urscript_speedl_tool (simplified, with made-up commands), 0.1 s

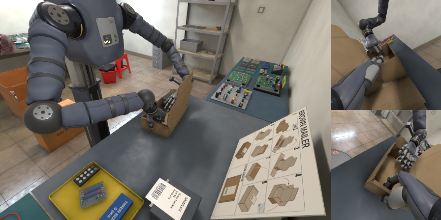R -33 521 588, -3 99 -13, 44 13 89, 3, tips 16 33 124, 23 51 122, 7 52 121, -10 43 52, -23 41 50. L 61 551 779, -27 92 -29, 36 37 86, 27, tips 47 -106 74, 27 -143 97, 4 -153 102, -17 -144 98, -40 -123 84. Base. Camera 557, 3 58 82, 100 -5 0

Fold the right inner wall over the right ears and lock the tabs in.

right: speedl(in_tool([0.001, -0.008, -0.090, -0.19, 0.00, 0.00]), a=5)
right: rq_move(255)
right: set_thumb([-0.011, -0.069, 0.040])
right: set_index([0.008, 0.032, 0.020])
right: set_middle([-0.001, 0.031, 0.011])
right: set_ring([0.000, 0.000, 0.000])
right: set_little([0.000, 0.000, 0.000])
left: speedl(in_tool([0.000, 0.000, 0.000, 0.00, 0.00, 0.00]), a=5)
left: rq_move(179)
left: set_thumb([0.000, 0.000, 0.000])
left: set_index([0.000, 0.000, 0.000])
left: set_middle([0.000, 0.000, 0.000])
left: set_ring([0.000, 0.000, 0.000])
left: set_little([0.000, 0.000, 0.000])
set_base([0.000, 0.000, 0.00])
